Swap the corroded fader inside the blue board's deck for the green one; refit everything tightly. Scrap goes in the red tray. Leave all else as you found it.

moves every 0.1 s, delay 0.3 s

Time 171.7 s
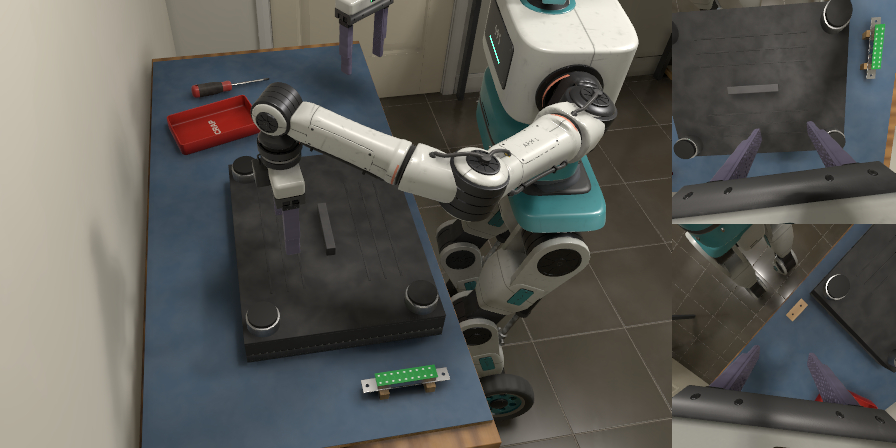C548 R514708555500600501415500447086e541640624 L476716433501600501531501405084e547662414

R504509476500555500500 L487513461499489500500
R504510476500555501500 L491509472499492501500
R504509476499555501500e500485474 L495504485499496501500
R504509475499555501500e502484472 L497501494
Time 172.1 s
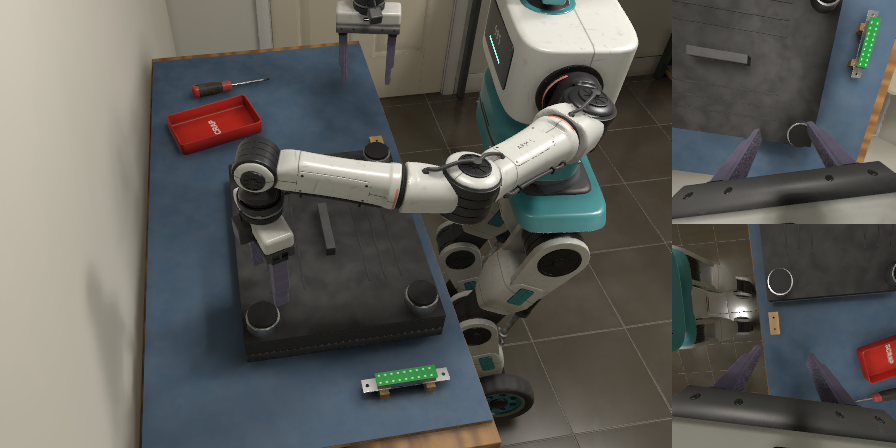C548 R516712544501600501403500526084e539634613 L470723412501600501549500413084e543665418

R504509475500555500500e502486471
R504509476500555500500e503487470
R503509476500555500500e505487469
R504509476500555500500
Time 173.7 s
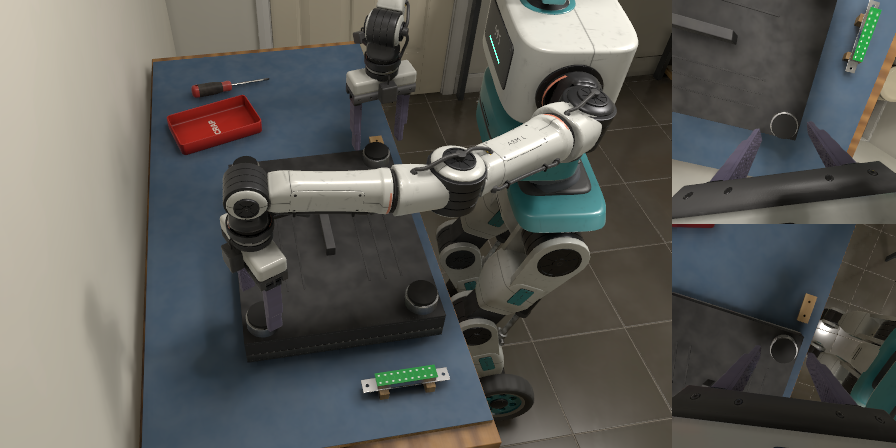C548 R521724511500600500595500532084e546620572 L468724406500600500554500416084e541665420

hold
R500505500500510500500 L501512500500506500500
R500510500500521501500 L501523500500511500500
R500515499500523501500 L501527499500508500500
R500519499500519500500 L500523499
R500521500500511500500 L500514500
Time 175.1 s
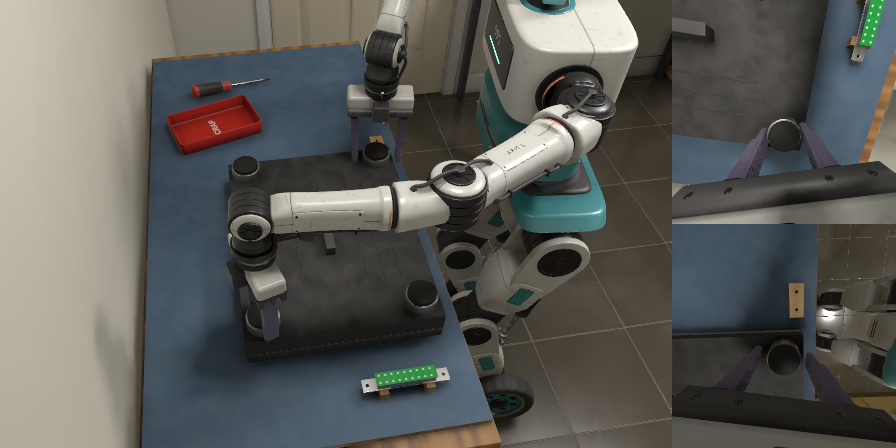C548 R521736511500600500600500499059e546622565 L468736406500600500544500410057e543670418

R500500500500496500500 L500499500500496500500
R500500500500475500500 L500499500500475500500
R500500500500453500500 L500499500500453500500
R500500500500442500500 L500499499500443500500
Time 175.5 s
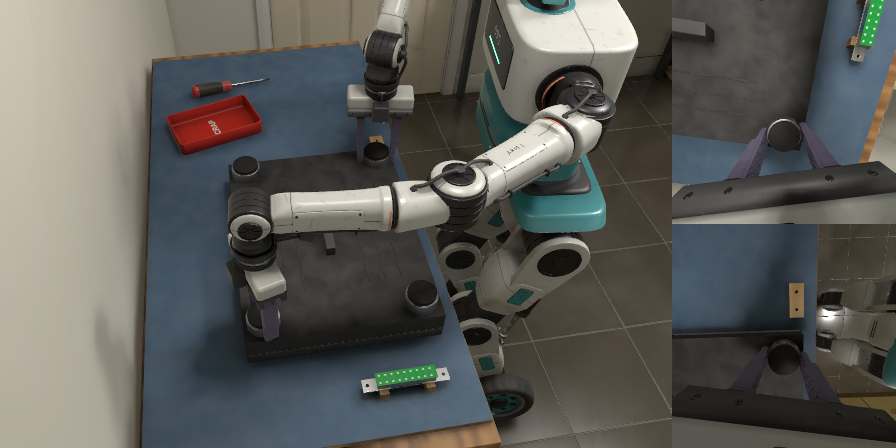C548 R521736511500600500600500501057e546622565 L468736406500600500546500411057e543670418

R500500500500440499500 L500499499500440500500
R500500500500440499500 L500499499500440500500
R500500500500441499500 L500499499500440500500
R500499500500441499500 L500499499500440500500
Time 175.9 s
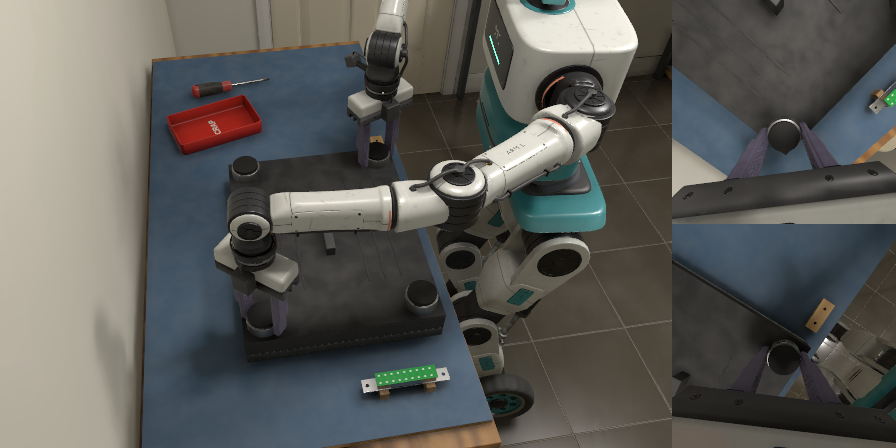C548 R521736511499600500569500572057e540627571 L468736406500600500595500470057e542670418

R500499500500440499500 L500499499500440500500
R500500500500440499500 L501499499500440500500
R500500500500441500500e491514508 L501499499500440500500
R500500500500441500500 L501499499500440500500
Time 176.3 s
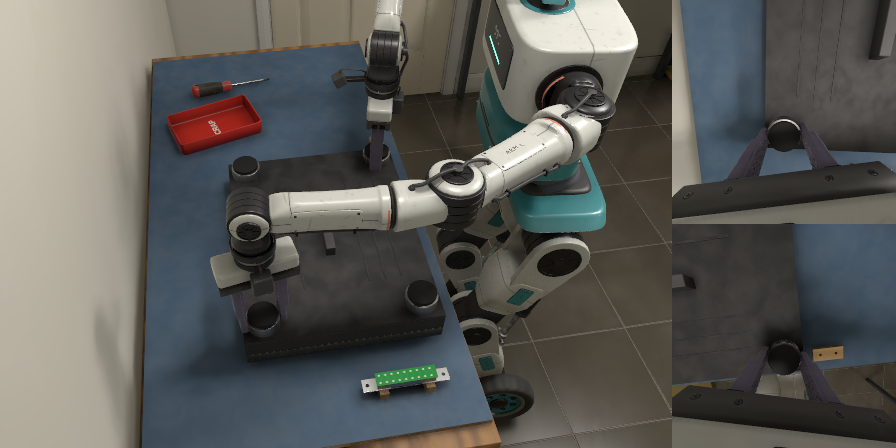C548 R521736511500600500487500599057e534635578 L468736406500600500583500556057e542670418

R500500500500440500500 L501499499500440500500
R500499500500440500500 L501499500500440500500
R500499500500440500500 L501499500500440500500e502495499
R500499500500440500500 L501499500500440500500
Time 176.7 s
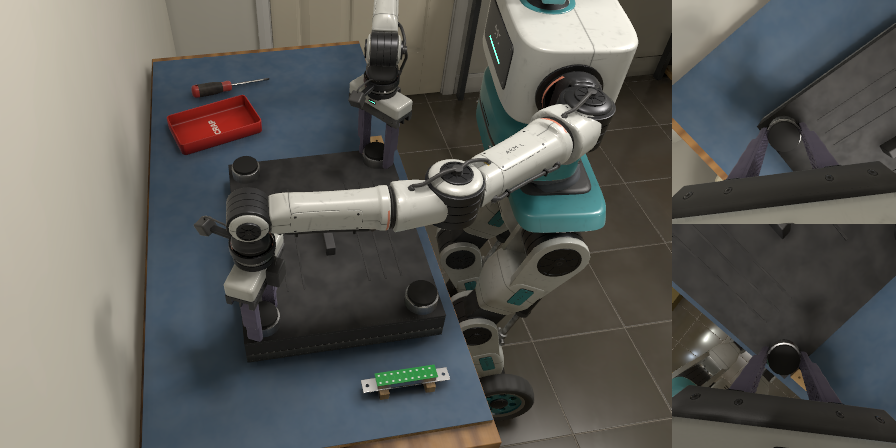C548 R521736511500600500415500552057e530641581 L468736406500600500508500600057e542670418

R500500500500440500500e496510503 L501499500500440500500
R500500500500440500500 L501499500500440500500
R500500500500440500500 L501499500500440500500
R500499500500440500500 L501499501500440500500
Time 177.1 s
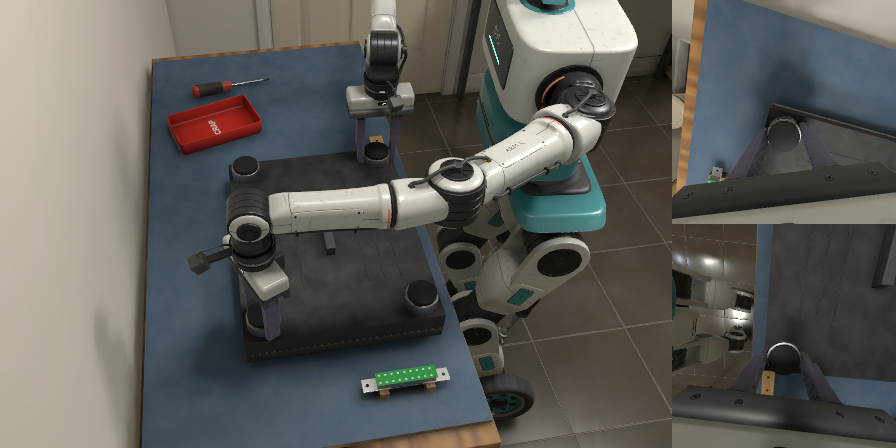C548 R521736511500600500406500466057e527647583 L468736406500600500427500569057e542669418

R500499500500440500500 L501499501500440500500
R500499500500440500500e498508502 L500499501500440500500
R500499500500440500500 L500499501500440500500
R500499500500440500500 L500499501500440500500
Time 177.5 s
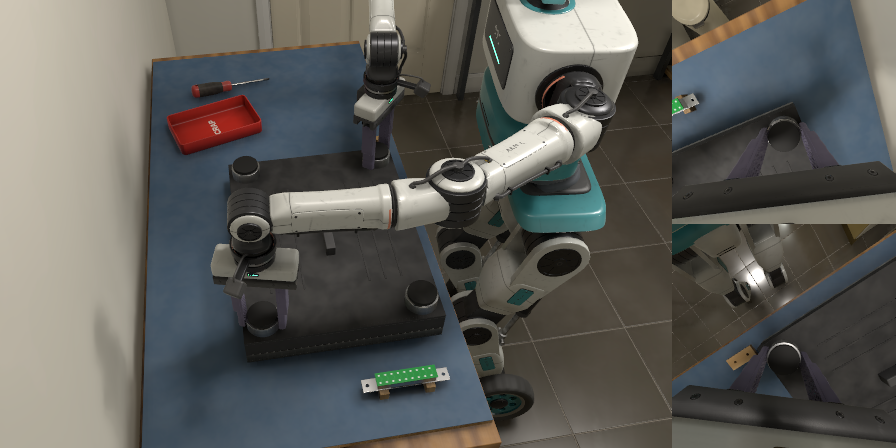C548 R521736511500600500468500405057e525653585 L468736406500600500401500486057e542669418

R500500500500443500510 L500499500500443500510
R500500500500454500506 L500499500500454500506
R500500500500472500500 L500499500500472500500
R500500500500508500500e501495500 L500500500500508500500
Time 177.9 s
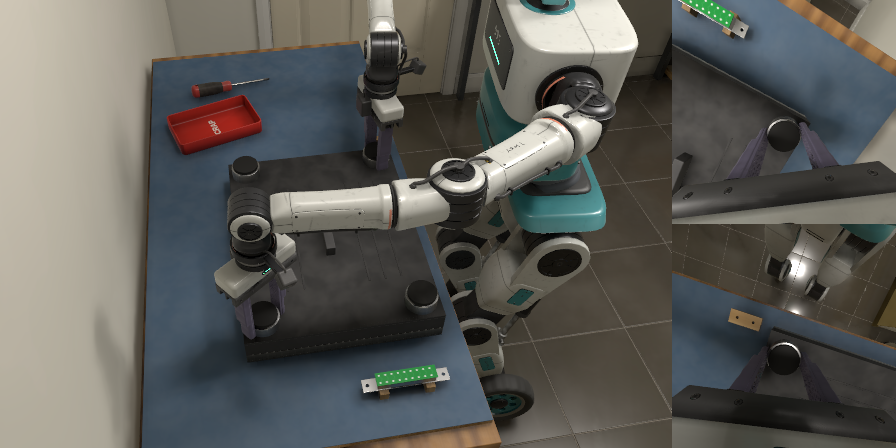C548 R521736511500600500553500415057e524657585 L468736406500600500448500415057e543669418

R501500500500542500500 L500501500500542500500
R501500500500557500500 L500500500500557500500
R501500500500560500500 L500500500500560500500
R500500500500560500500e503489498 L500500500500560500500
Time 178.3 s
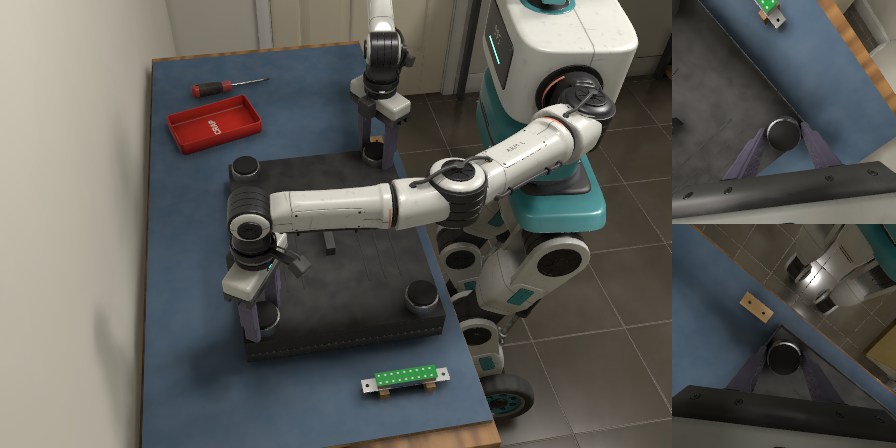C548 R521735511500600500548500412063e525656585 L468735406500600500443500418063e542669418

R500500500500560500500 L500501500500560500500
R500499500500560500500 L500500500500560500500
R500500500499560500500 L500500500500560500500
R500500500499560500500e504487497 L500500500500560500500
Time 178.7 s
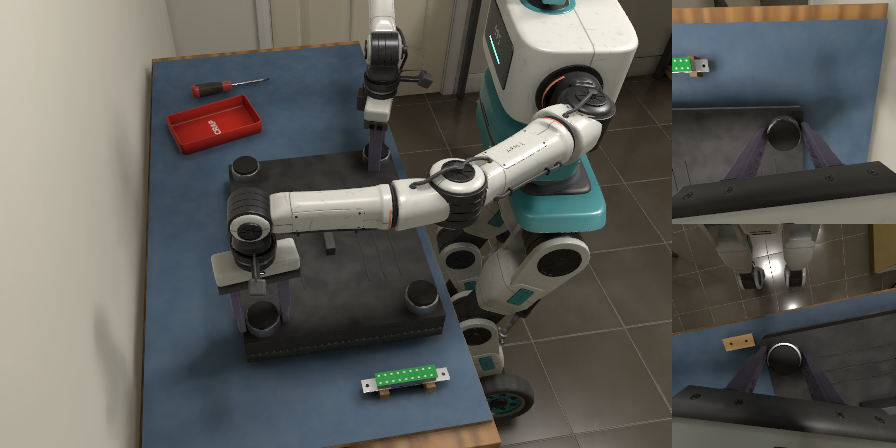C548 R521735511500600500461500408063e526652584 L468735406500600500400500493063e542669418

R500500500500559500500 L500500500500560500500
R500500500500559500500 L500500500500560501500
R500500500500560500500 L500500500500560501500
R500500500500560500500 L500500500499559500500
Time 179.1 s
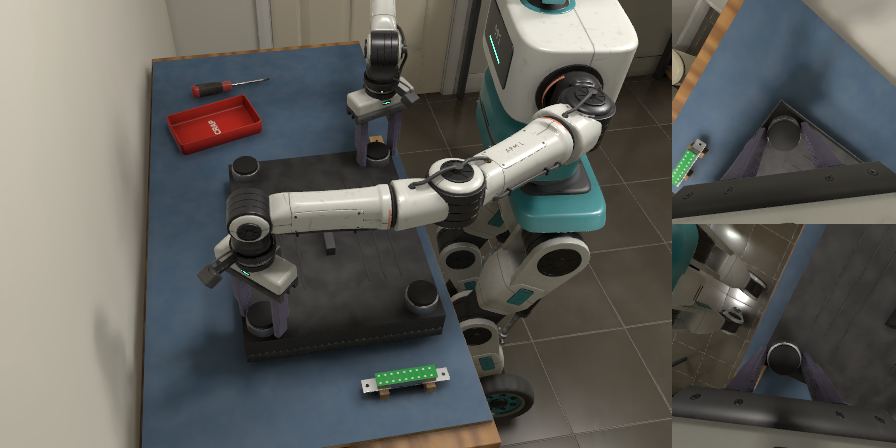C548 R521735511500600500404500473063e527646583 L468735406500600500432500574063e542670418

R500499500500560500500e508484493 L500500500499559500500
R500500500500560500500 L500500500500560500500
R500500500500560500500 L500499500501560500500
R500500500500559500500 L500500500500560500500
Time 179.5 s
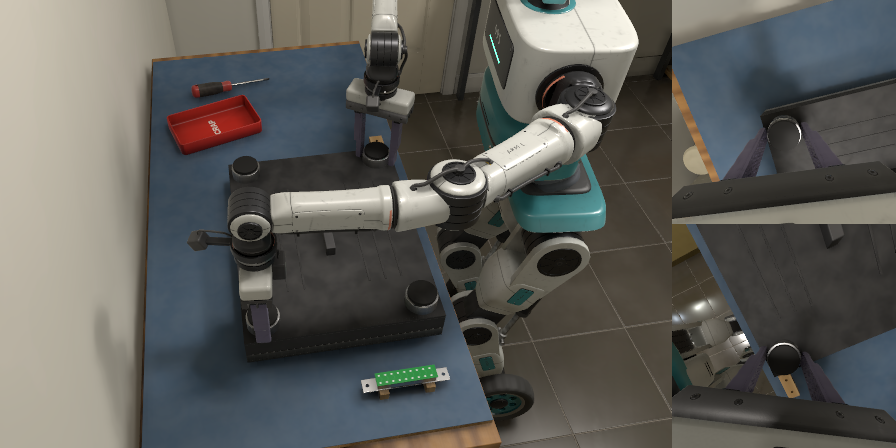C548 R521735511500600500419500558063e530641581 L468736406500600500515500599063e543670418

R500500500500559500500 L500500500500560500500
R500500500500560500500e513481488 L500500500500560500500
R500500500500560500500 L500500500500560500500
R501499500500559500500 L500500500500560500500
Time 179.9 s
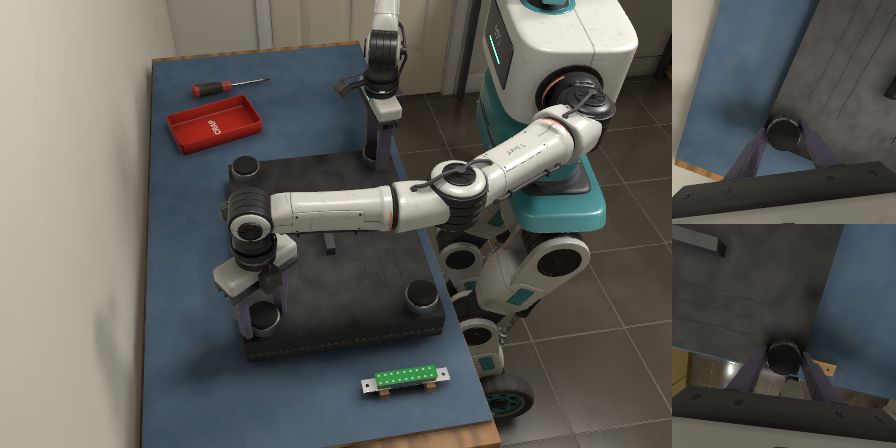C548 R521736511500600500495500600063e534635577 L468735406500600500587500550063e543670418

R500500500500559500500 L500500500500559500500
R500500500500560500500 L500500500499560500500
R500500500500558500491 L500500500499558500491
R500499500500546500500 L500500500500546500500
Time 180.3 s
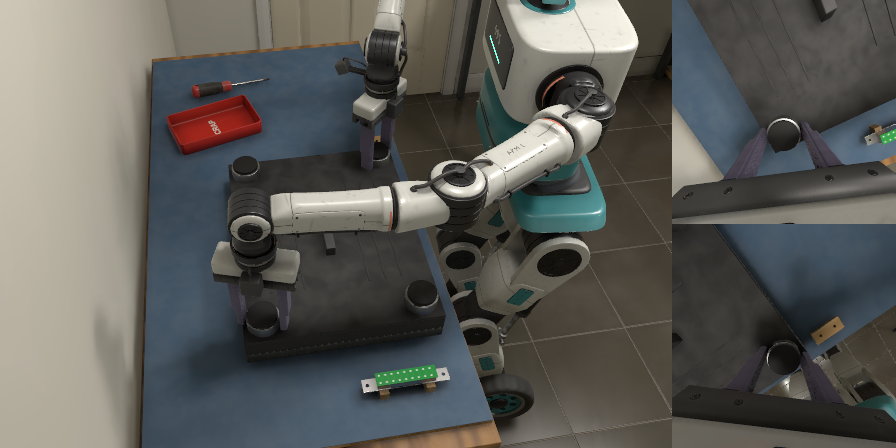C548 R521736511500600500575500567063e540627572 L468735406500600501593500464063e542670418

R500500500500531500500 L500500500500532500500
R500500500500516500500 L500500500500516500500
L500500500500505500500
hold
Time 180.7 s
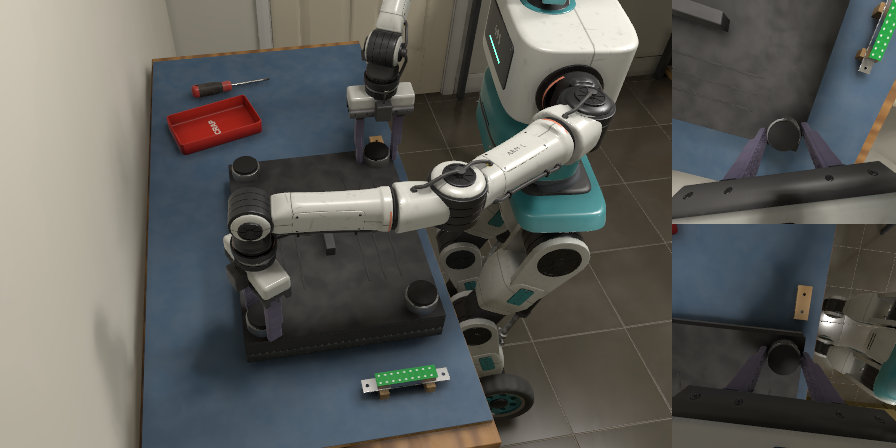C548 R521735511500600500600500504057e546622566 L468735406500600500548500412057e543671418

R500500500501500500495 L500500500500500500496
hold
hold
R500500500500475500500 L500500500500475500500
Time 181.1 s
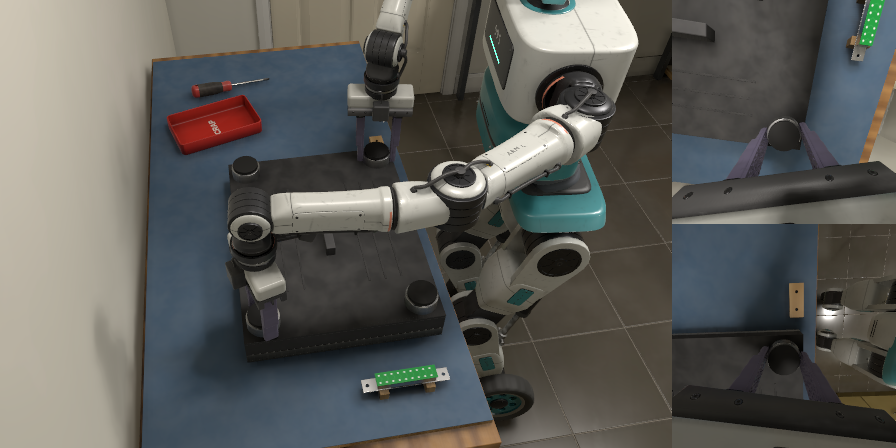C548 R521735511500600500600500499057e546622566 L468735406500600500544500410057e543671418

R500500500500450500500 L500500500500450499500
R500500500500441500500 L500500500500441499500
R500500500500440499500 L500500500500441500500e499496500
R500500500500440499500 L500500500499440500500
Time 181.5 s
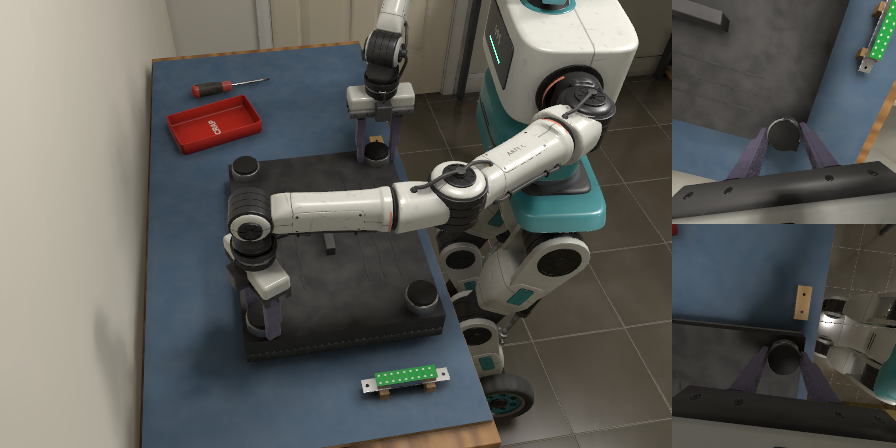C548 R521735511499600500594500534057e543624568 L468735406500600500573500432057e542671418

R500500500500440499500 L500500500500440500500
R500500500500441499500 L500500500500440500500
R500500500500441499500 L500500500500440500500
R500500500500440500500 L500500500500440500500
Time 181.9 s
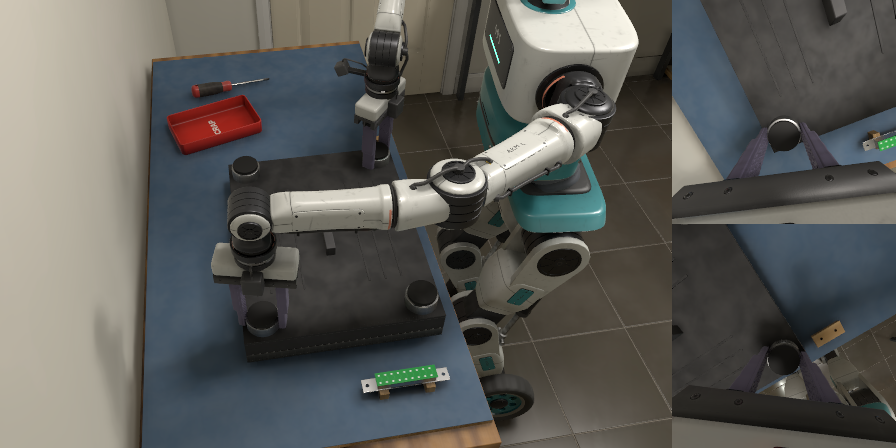C548 R521735511499600500531500595057e536631575 L468735406500600500599500514057e542670418

R500500500500440500500 L500500500500440500500
R500500500500440500500 L500500500500440500500
R500500500500440500500e494513506 L500500500500440500500
R500500500500440500500 L501500500500440500500
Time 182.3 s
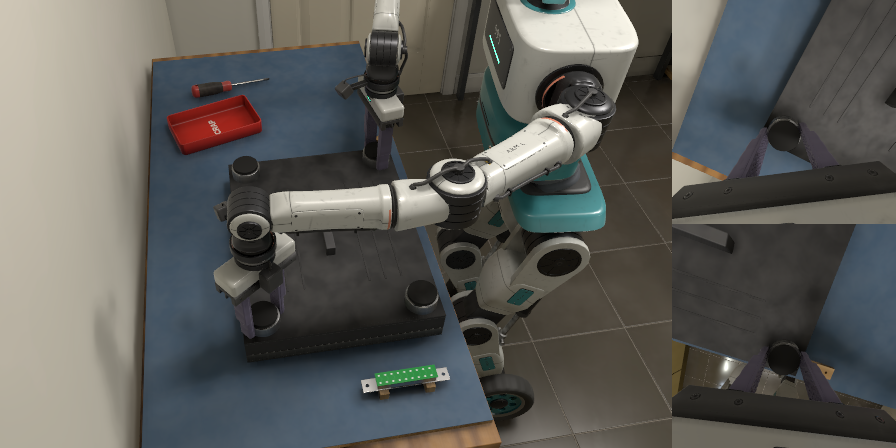C548 R521735511500600500446500584057e531639580 L468735406500600500551500586057e542670418

R500500500500441500500 L501500500500440500500
R500500500500440500500 L500500500500440500500
R500500500500440500500 L500500500500440500500
R500500500500440500500e496510503 L500500500500440500500
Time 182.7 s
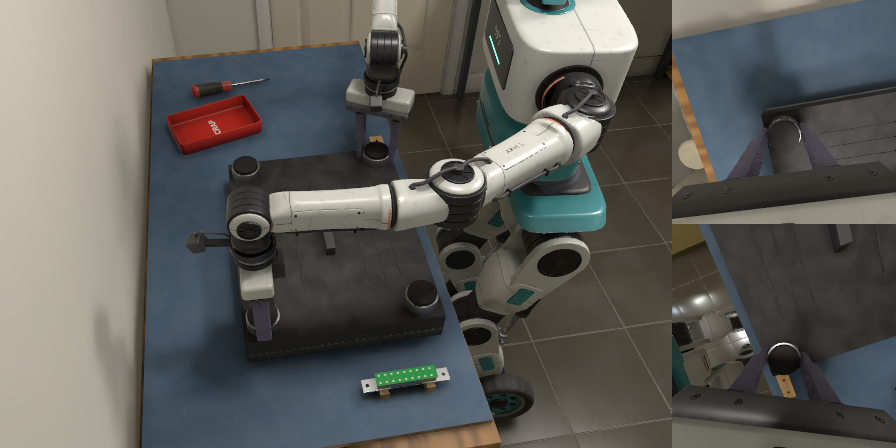C548 R521735511500600500401500510057e528645583 L468735406500600500464500593057e542670418

R500500500500440500500 L500500500500440500500
R500500500500440500500 L500500500500440500500
R500500500500440500500 L500500500500440500500
R500500500500440500500 L500500500500440500500
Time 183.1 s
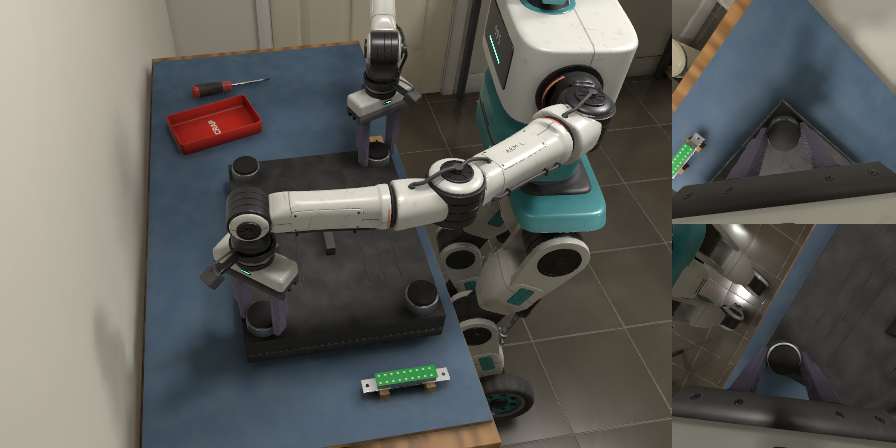C548 R521735511500600500430500428057e526650584 L468735406500600500405500530057e542670419

R500500500500440500500e498508501 L500500500500440500500
R500500500500441500500 L500500500500440500500e503496499
R500500500500443500510 L500500500500443500510
R500500500500454500506 L500500500500454500506
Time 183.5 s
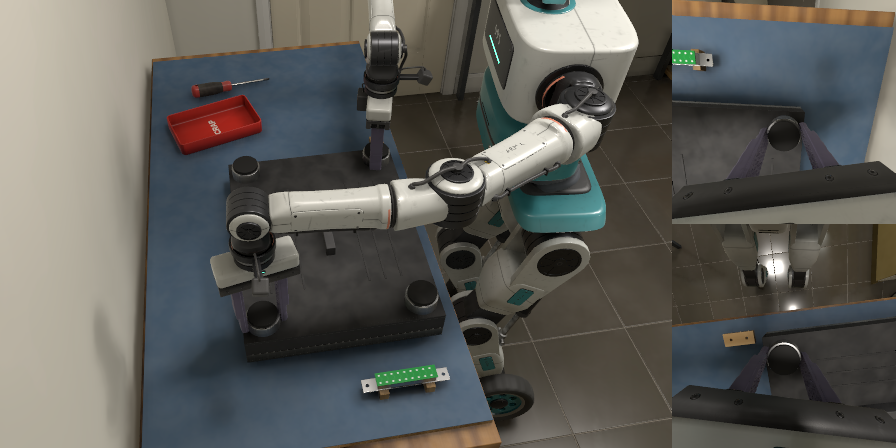C548 R521735511500600500512500401057e525655585 L468735406500600500417500444057e542670419

R500500500500472500500 L500500500500472500500
R500500500500508500500 L500500500500508500500
R500500500500541500500 L500500500500542500500
R500500500500557500500e503490498 L500500500500557500500
